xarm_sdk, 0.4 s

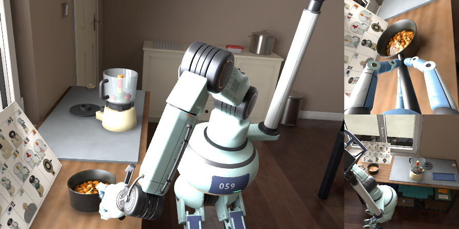R 120 -446 85, -78 -32 -54, 28 60 -75, 13, tips 0 -10 143, 12 8 145, -16 9 146. Base. Camera 887 -473 694, -89 24 -39, 22 97 9
arm.set_servo_cartesian([120.2, -445.6, 84.7, -125.9, -22.2, 127.6])
arm.set_gripper_position(77)
arm.move_thumb(0.0, -10.4, 142.6)
arm.move_index(11.8, 8.4, 145.0)
arm.move_middle(-16.3, 8.8, 146.1)
base.move(0.0, 0.0, 0.0)

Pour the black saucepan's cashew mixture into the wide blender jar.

arm.set_servo_cartesian([120.8, -444.6, 95.3, -124.4, -22.3, 127.0])
arm.set_gripper_position(164)
arm.move_thumb(0.0, 10.6, 127.6)
arm.move_index(-23.4, -13.3, 109.0)
arm.move_middle(24.6, -12.9, 106.1)
base.move(0.2, 0.2, 0.0)
